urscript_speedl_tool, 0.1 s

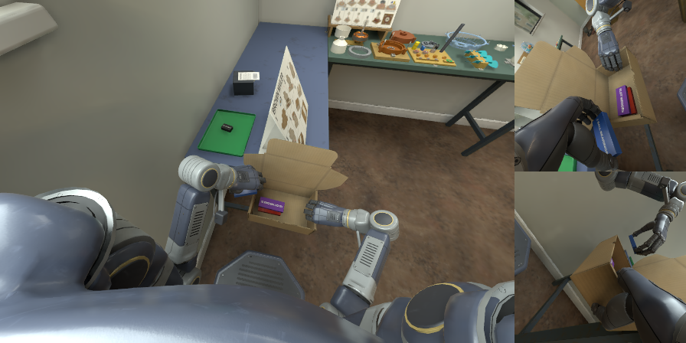R 209 653 218, -18 88 44, -97 -24 7, 2, tips 18 39 122, 23 57 126, 4 56 127, -14 56 122, -27 61 109. L -39 527 266, -13 96 26, -97 -6 -24, 76, tips 15 1 125, 21 -89 126, 4 -91 126, -12 -86 122, -28 -88 109. Base. Head 12 57. Camera 1357, 0 84 54, 100 0 0

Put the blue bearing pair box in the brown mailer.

speedl(in_tool([0.000, 0.000, 0.000, 0.00, 0.00, 0.00]), a=5) # right
rq_move(255) # right
set_thumb([0.000, 0.000, 0.000]) # right
set_index([0.000, 0.000, 0.000]) # right
set_middle([0.000, 0.000, 0.000]) # right
set_ring([0.000, 0.000, 0.000]) # right
set_little([0.000, 0.000, 0.000]) # right
speedl(in_tool([0.062, -0.162, -0.007, 0.19, -0.04, 0.71]), a=5) # left
rq_move(92) # left
set_thumb([0.000, 0.000, 0.000]) # left
set_index([0.000, 0.000, 0.000]) # left
set_middle([0.000, 0.000, 0.000]) # left
set_ring([0.000, 0.000, 0.000]) # left
set_little([0.000, 0.000, 0.000]) # left
set_base([0.000, 0.000, 0.00])
set_head([0.00, 0.00])
